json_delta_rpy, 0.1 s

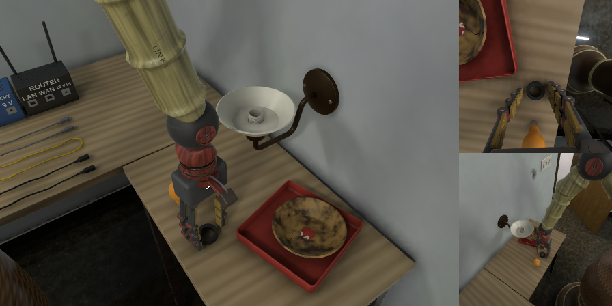R 489 163 28, -1 0 -100, -90 -44 1, 60. Camera 438 -292 662, 17 71 -68, 96 -27 -5

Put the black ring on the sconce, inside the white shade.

{"arm": {"position": {"x": 0.1, "y": -0.1, "z": -0.7}}}
